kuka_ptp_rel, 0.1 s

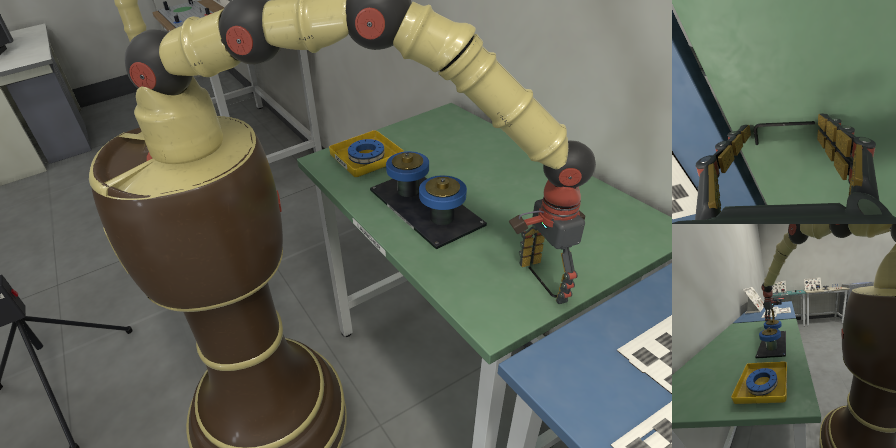R joints 28 74 0 61 0 45 -30, 711 -366 11, 0 0 -100, -3 100 0, 106. Torso joints 387. Base. Camera 220 -1014 782, 9 78 -62, 97 -20 -11

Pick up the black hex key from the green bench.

PTP_REL {A1 -0.01, A2 0.05, A3 -0.02, A4 -0.10, A5 -0.08, A6 0.10, A7 -0.16}
GRIP(95.8)
